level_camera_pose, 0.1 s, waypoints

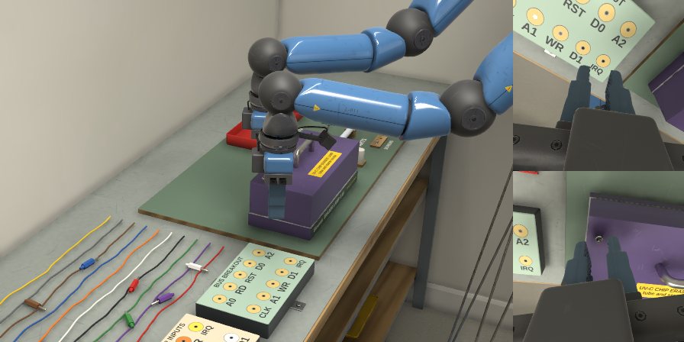R 34 715 1459, 0 100 0, 11 0 99, 21. L 53 716 1277, 0 100 0, 0 0 100, 20. Base. Camera 873, 1 45 89, 100 -2 0
R508679615500600500511500599021 L513679569500600500500500600020 B500500500

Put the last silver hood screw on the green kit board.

R508684615
